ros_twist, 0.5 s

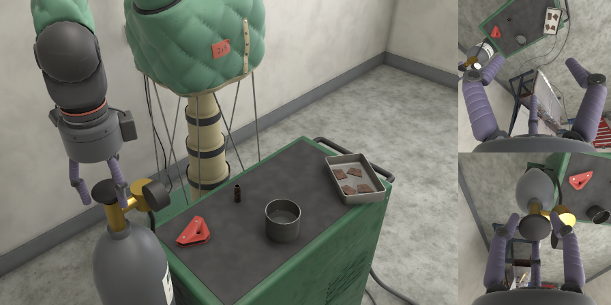R 515 -571 1044, 0 0 -100, -64 77 0, 58. L 565 -90 1343, 0 0 -100, 0 100 0, 102. Camera 1037 -742 1510, -61 50 -61, 66 75 -4

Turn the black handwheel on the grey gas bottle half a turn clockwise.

right_twist: {linear: {x: 0.001, y: -0.001, z: 0.000}, angular: {x: 0.00, y: -0.01, z: -0.12}}
right_gripper: {position: 0.038}
left_twist: {linear: {x: 0.000, y: 0.000, z: 0.000}, angular: {x: 0.00, y: 0.00, z: 0.00}}
left_gripper: {position: 0.102}
